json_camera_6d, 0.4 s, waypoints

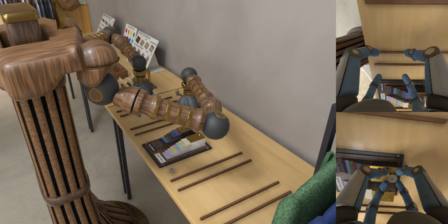R 118 64 1593, 5 87 49, 98 6 -21, 39, tips 0 -29 178, 29 0 178, 0 29 178, -29 0 178. L -143 -15 1691, 4 87 49, 29 -48 83, 100, tips 0 60 179, 60 0 179, 0 -60 179, -60 0 179. Base. Camera 928, -4 -87 -49
{"right": {"position": [0.118, 0.064, 1.593], "rotation": [0.210, -0.486, 0.848, 0.977, 0.064, -0.205], "gripper": 0.039, "thumb": [0.000, -0.029, 0.178], "index": [0.029, 0.000, 0.178], "middle": [0.000, 0.029, 0.178], "ring": [-0.029, 0.000, 0.178]}, "left": {"position": [-0.143, -0.015, 1.691], "rotation": [-0.956, -0.109, 0.273, 0.291, -0.480, 0.828], "gripper": 0.100, "thumb": [0.000, 0.060, 0.179], "index": [0.060, 0.000, 0.179], "middle": [0.000, -0.060, 0.179], "ring": [-0.060, 0.000, 0.179]}, "base": [0.000, 0.000, 0.000]}

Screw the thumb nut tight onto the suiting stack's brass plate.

{"right": {"position": [0.118, 0.064, 1.593], "rotation": [-0.518, -0.403, 0.754, 0.854, -0.287, 0.433], "gripper": 0.040, "thumb": [0.000, -0.029, 0.178], "index": [0.030, 0.000, 0.178], "middle": [0.000, 0.029, 0.178], "ring": [-0.030, 0.000, 0.178]}, "left": {"position": [-0.143, -0.015, 1.691], "rotation": [-0.956, -0.109, 0.273, 0.291, -0.480, 0.828], "gripper": 0.101, "thumb": [0.000, 0.060, 0.179], "index": [0.060, 0.000, 0.179], "middle": [0.000, -0.060, 0.179], "ring": [-0.060, 0.000, 0.179]}, "base": [0.000, 0.000, 0.000]}
